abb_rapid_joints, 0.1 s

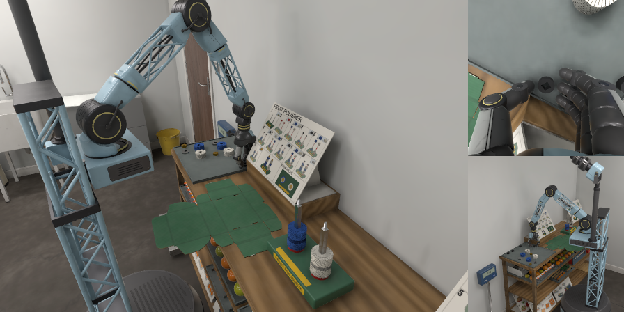R joints -4 47 -2 109 4 23 -19, 676 28 32, 0 0 -100, 95 32 0, 43, tips 0 -34 176, 30 32 178, 0 32 178, -30 32 178. Torso joints 631. Base. Camera -86 -1053 740, 48 75 -45, 83 -56 -5
MoveAbsJ [-4.0,47.5,-1.8,109.4,3.8,23.3,-19.3], vmax, fine, tool0;
g_MoveTo 43.4;
Set_thumb [0.0,-34.4,175.7];
Set_index [30.3,32.1,177.7];
Set_middle [0.0,32.2,177.9];
Set_ring [-30.3,32.5,177.8];
Set_torso [630.6];
Set_base [0.0,0.0,0.0];

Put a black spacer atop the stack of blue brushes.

MoveAbsJ [-3.9,47.6,-1.8,109.3,3.8,23.5,-19.3], vmax, fine, tool0;
g_MoveTo 25.8;
Set_thumb [0.0,-24.5,175.7];
Set_index [30.3,23.1,177.7];
Set_middle [0.0,22.2,177.9];
Set_ring [-30.3,22.5,177.8];
Set_base [0.1,0.0,0.0];
